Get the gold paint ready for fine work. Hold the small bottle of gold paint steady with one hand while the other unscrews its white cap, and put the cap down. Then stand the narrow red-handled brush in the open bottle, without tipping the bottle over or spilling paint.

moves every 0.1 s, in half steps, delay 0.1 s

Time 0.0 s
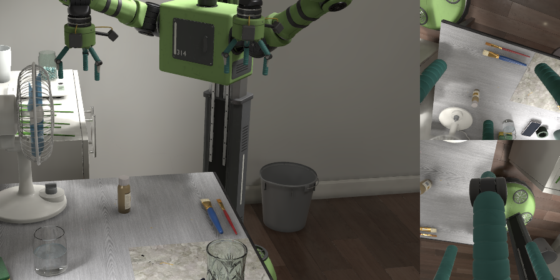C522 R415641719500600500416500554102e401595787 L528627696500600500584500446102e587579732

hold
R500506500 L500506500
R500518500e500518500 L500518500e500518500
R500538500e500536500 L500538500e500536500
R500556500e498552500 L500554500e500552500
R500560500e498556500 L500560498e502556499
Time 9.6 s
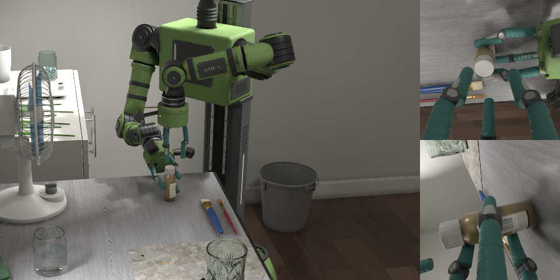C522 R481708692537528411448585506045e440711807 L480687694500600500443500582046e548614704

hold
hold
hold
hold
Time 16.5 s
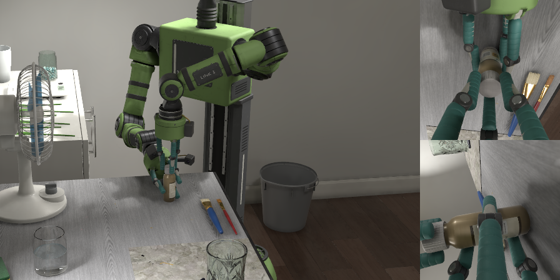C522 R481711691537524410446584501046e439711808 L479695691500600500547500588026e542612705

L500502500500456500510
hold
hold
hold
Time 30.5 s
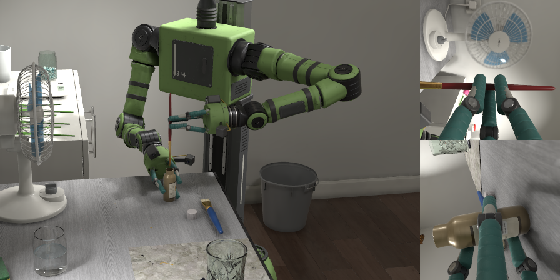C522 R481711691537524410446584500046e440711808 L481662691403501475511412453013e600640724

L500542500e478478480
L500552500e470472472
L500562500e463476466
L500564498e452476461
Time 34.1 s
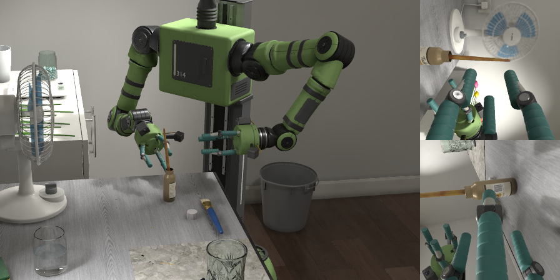C522 R472703715537524410446584500062e430713828 L503679697403500476512413453038e590617720

hold
hold
hold
hold
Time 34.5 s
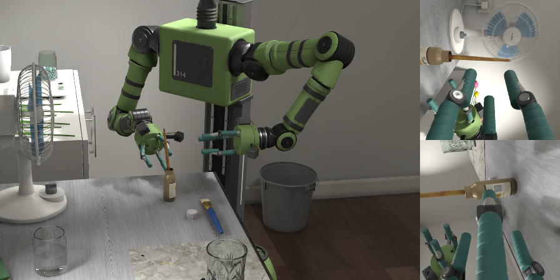C522 R472703715537524410446584500062e430713828 L503679697403500476512413453038e590617720

hold
hold
hold
hold
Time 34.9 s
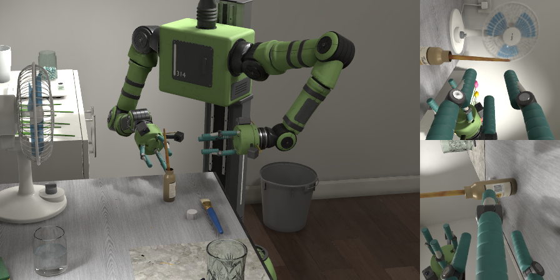C522 R472703715537524410446584500062e430713828 L503679697403500476512413453038e590617720

hold
hold
hold
hold
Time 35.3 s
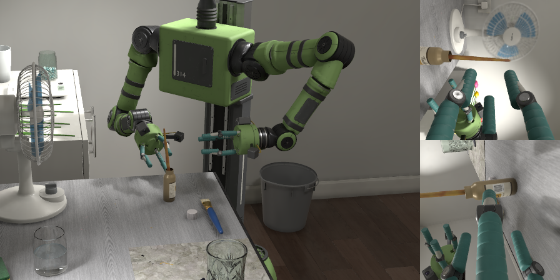C522 R472703715537524410446584500062e430713828 L503679697403500476512413453038e590617720

done
